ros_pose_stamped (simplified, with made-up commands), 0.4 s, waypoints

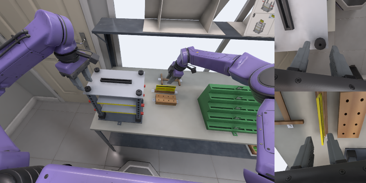R 653 -153 138, 13 20 -97, -98 -10 -15, 30. L 411 258 320, 0 0 -100, -97 25 0, 43. Base. Head 6 52. Camera 125 8 654, 62 6 -78, 10 -99 0
right_pose: {position: {x: 0.6535, y: -0.1534, z: 0.1378}, orientation: {x: -0.740, y: 0.662, z: 0.021, w: 0.119}}
right_gripper: {position: 0.0304}
left_pose: {position: {x: 0.4114, y: 0.2581, z: 0.3204}, orientation: {x: -0.611, y: 0.792, z: -0.001, w: 0.001}}
left_gripper: {position: 0.0428}
base: {forward: 0.0000, left: 0.0000, turn_left: 0.000}
head: {pan: 0.100, tilt: 0.900}

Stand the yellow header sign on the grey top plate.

right_pose: {position: {x: 0.6597, y: -0.1623, z: 0.1243}, orientation: {x: -0.703, y: 0.699, z: 0.090, w: 0.093}}
left_pose: {position: {x: 0.4113, y: 0.2584, z: 0.3203}, orientation: {x: -0.610, y: 0.792, z: -0.001, w: 0.001}}
